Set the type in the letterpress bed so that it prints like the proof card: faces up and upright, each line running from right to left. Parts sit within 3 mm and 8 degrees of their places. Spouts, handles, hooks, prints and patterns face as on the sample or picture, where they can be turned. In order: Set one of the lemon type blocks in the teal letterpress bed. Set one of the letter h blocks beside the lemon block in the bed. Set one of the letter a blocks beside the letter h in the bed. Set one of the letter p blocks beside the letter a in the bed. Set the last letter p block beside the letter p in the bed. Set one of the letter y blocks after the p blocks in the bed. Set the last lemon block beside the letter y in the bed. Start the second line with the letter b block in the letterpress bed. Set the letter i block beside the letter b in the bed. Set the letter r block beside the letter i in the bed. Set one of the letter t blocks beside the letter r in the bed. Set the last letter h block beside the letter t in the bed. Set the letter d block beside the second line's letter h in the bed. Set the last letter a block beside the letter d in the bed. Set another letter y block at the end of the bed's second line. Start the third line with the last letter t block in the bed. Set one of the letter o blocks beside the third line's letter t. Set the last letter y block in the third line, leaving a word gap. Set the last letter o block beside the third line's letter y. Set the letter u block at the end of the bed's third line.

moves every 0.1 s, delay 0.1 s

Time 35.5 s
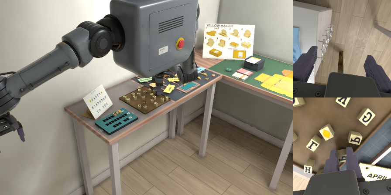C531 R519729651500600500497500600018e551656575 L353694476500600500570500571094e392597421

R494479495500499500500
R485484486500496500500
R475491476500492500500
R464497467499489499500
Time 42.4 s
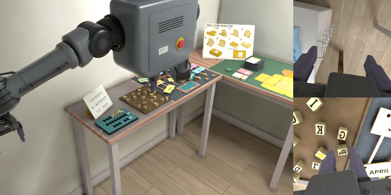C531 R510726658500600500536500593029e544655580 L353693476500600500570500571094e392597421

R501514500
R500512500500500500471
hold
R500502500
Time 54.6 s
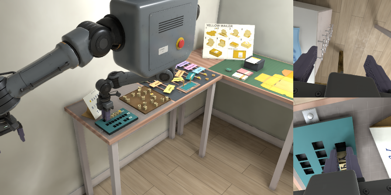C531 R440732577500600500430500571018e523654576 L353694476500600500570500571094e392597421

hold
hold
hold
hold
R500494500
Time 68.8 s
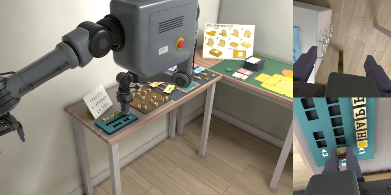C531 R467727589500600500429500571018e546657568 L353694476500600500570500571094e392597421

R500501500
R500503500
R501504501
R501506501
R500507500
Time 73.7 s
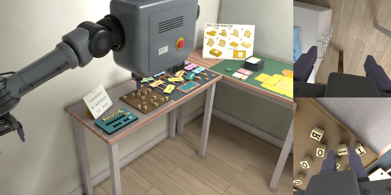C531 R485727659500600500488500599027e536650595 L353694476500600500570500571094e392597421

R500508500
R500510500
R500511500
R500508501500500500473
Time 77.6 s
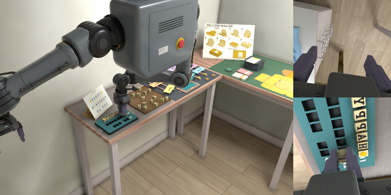C531 R463728585500600500429500571018e544657570 L353693476500600500570500571094e392597421

R500506501
R500507500
R500508500
R500508500
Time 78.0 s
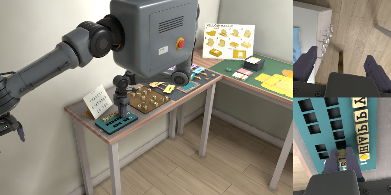C531 R463731585500600500429500571018e544656573 L353694476500600500570500571094e392597421

R500505500
hold
hold
R501501500500500500511
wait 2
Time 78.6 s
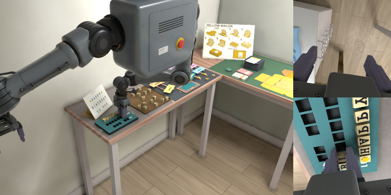C531 R463732585500600500429500571018e544656575 L353693476500600500570500571094e392597421

hold
hold
hold
R499496500
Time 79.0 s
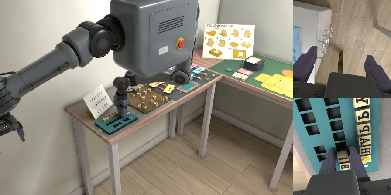C531 R463732585500600500429500571029e545656575 L353694476500600500570500571094e392597421

R499490499
R500486502500502500500
R502482509500506500500
R505484521500512500500
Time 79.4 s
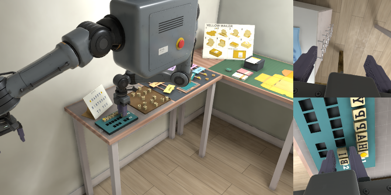C531 R463726587500600500432500574029e544657569 L353693476500600500570500571094e392597421

R508492533500521500500
R510497545500528500500
R512499552500532500500
R512500554500534500500
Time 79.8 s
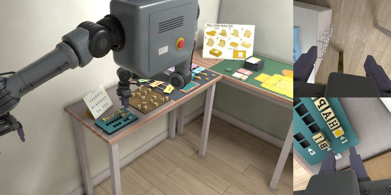C531 R467724605500600500466500594029e541657566 L353693476500600500570500571094e392597421

R513500555500534500500
R512499555501534500500
R512499555501534499500
R512501553500533499500
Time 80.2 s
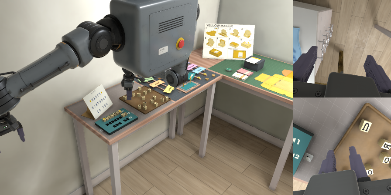C531 R473724630500600500518500598029e536656572 L353694476500600500570500571094e392597421

R511503548501530500500
R509505537501523500500
R506505523501514500500
R502503512501507500500
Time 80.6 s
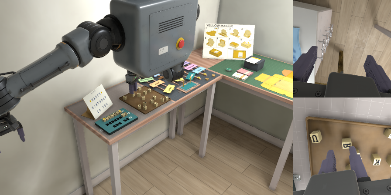C531 R476726647500600500552500585029e533655581 L353693476500600500570500571094e392597421

hold
hold
hold
hold
R500507500
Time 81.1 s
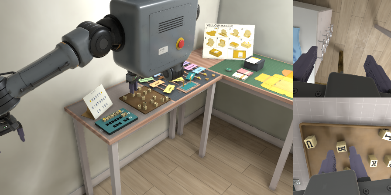C531 R476726647500600500553500585029e533654582 L353694476500600500570500571094e392597421

R500513500500501500500
R500514500
R500512500500500500471
R500507500
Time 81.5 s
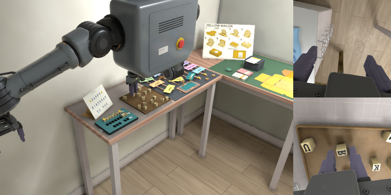C531 R476732647500600500554500584029e534654584 L353693476500600500570500571094e392597421

hold
hold
hold
hold
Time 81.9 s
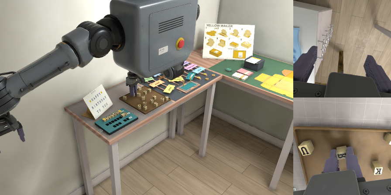C531 R476732647500600500554500584018e534654584 L353694476500600500570500571094e392597421

R500499499
R500493500
R500487500
R499481498500502500500
R499479493500505500500
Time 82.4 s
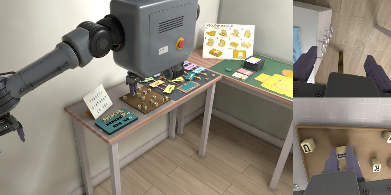C531 R476728647500600500554500584018e534654581 L353694476500600500570500571094e392597421

R495484481500514500500
R491491468500526500500
R487497452500537500500
R485500443500545500500
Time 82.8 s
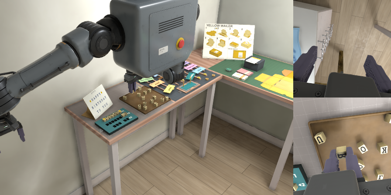C531 R473722636500600501576500565018e536657570 L353693476500600500570500571094e392597421

R483501438500548500500
R483500438500549500500
R483500438499550500500
R483500439499549501500
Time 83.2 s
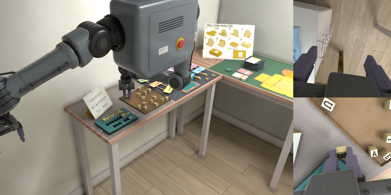C531 R466722609500600501600500497018e543657560 L353693476500600500570500571094e392597421

R484501443500546500500
R487502450500541500500
R491507465500529500500
R494511479500517500500
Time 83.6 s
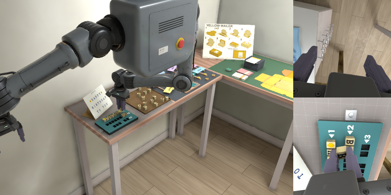C531 R460723585500600500577500437018e545657559 L353693476500600500570500571094e392597421

R497510491
R499509498500502500500
hold
R500502500
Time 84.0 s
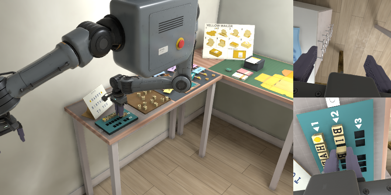C531 R459727582500600500570500429018e543657557 L353694476500600500570500571094e392597421

hold
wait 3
R500499501
hold
R500500501
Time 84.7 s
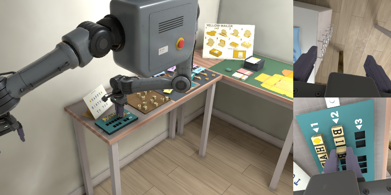C531 R459727582500600500570500429018e543657557 L353694476500600500570500571094e392597421

hold
hold
R500502500
R500505500e502500499
R500506500
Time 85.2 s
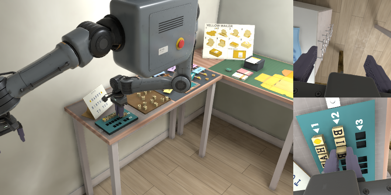C531 R459728582500600500570500429018e543657557 L353693476500600500570500571094e392597421

R501507500
R500508499
R500508499
hold
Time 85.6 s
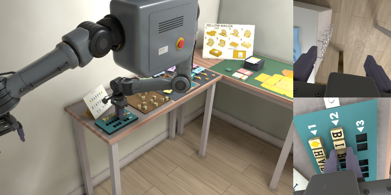C531 R459732582500600500570500429018e542657556 L353694476500600500570500571094e392597421

R500501500
hold
hold
R500500500500500500511
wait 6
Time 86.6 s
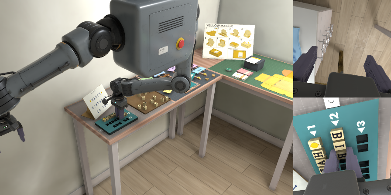C531 R459732582500600500570500429028e542657556 L353694476500600500570500571094e392597421

hold
R500497501
R500491501
R502486503500498500500
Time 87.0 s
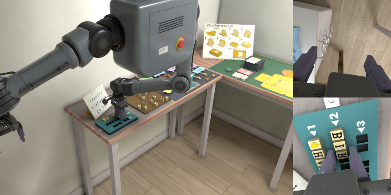C531 R459731582500600500570500429029e543657556 L353693476500600500570500571094e392597421

R506482506500496500500
R515485515499492500500
R525492526499486500500
R533497535500481500500
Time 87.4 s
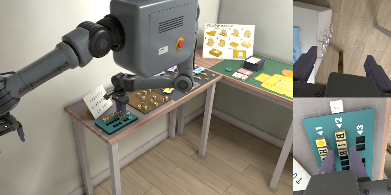C531 R464724587500600500577500436029e548657557 L353693476500600500570500571094e392597421

R538499540500478500500
R541500542500477500500
R541500542500477500500
R539501540501478500500
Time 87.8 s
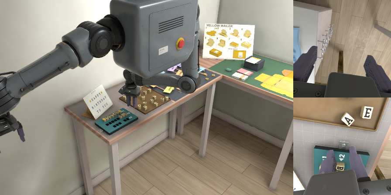C531 R481724605500600500594500465029e553656551 L353693476500600500570500571094e392597421

R535504537501480500500
R527505529500484500500
R517505518500490500500
R508504508500495499500
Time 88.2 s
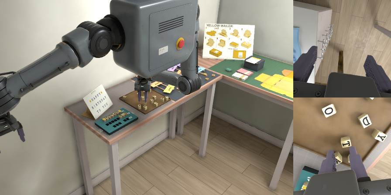C531 R495726620499600500600501493029e550656549 L353694476500600500570500571094e392597421

R503502503
hold
hold
hold
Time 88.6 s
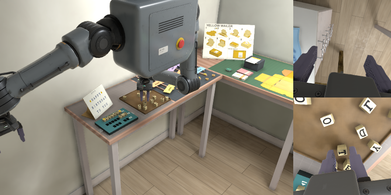C531 R496726621500600500600500494029e550656550 L353693476500600500570500571094e392597421

hold
R500506500
R500512500
R500514500
R500512500501500500471
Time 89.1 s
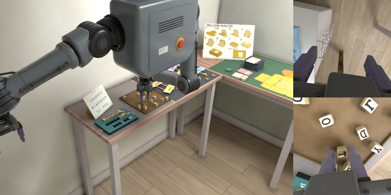C531 R496730621500600500600500494029e550656551 L353694476500600500570500571094e392597421

R500507500
hold
hold
hold
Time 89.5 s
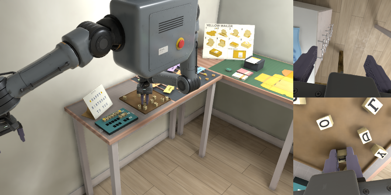C531 R496732621500600501600500494018e551656552 L353694476500600500570500571094e392597421

hold
R500499500
R500493500
R500487500
R499482499499499500500
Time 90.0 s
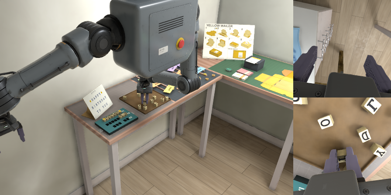C531 R496728620500600500600500495018e551656551 L353694476500600500570500571094e392597421

R497479497500496500500
R492483492500487500500
R487491486500476500500
R479496479500465500500
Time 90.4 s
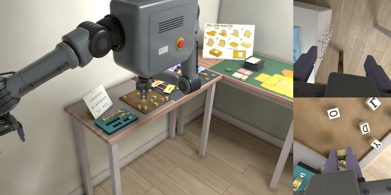C531 R492722617500600501599500515018e552656550 L353694476500600500570500571094e392597421

R475499475499458500500
R473501472499454500500
R472500472500453501500
R473500472500453501500
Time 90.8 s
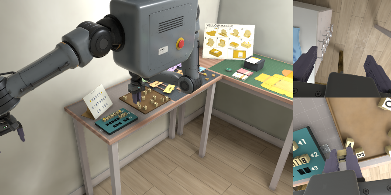C531 R481722605500600501567500574018e553656553 L353693476500600500570500571094e392597421

R473500472499453500500
R473500472499453500500
R472500472500453500500
R472500471500453500500
